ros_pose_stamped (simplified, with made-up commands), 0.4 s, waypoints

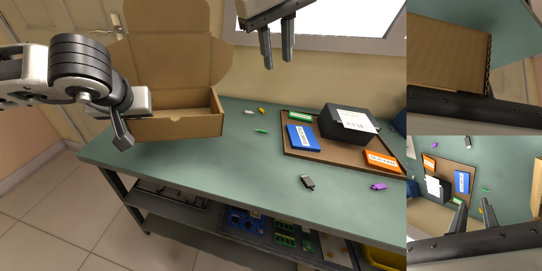R 479 -106 1040, 8 -36 -93, -20 91 -37, 26. L 437 207 902, 60 14 -79, -22 98 0, 9. Base. Head 6 41. Camera 124 9 1135, 75 8 -66, 10 -99 0
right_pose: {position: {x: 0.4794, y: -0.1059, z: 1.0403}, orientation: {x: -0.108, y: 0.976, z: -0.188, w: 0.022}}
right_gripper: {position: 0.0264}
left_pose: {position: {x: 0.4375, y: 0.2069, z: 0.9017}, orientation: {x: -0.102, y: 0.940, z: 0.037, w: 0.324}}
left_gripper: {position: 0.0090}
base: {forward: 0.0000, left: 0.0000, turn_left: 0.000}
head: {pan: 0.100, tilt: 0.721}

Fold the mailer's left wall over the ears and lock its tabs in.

right_pose: {position: {x: 0.4795, y: -0.1068, z: 1.0403}, orientation: {x: -0.108, y: 0.976, z: -0.187, w: 0.023}}
left_pose: {position: {x: 0.4374, y: 0.2068, z: 0.9018}, orientation: {x: -0.103, y: 0.940, z: 0.037, w: 0.324}}
left_gripper: {position: 0.0000}
base: {forward: 0.0000, left: 0.0000, turn_left: 0.156}
head: {pan: 0.098, tilt: 0.720}
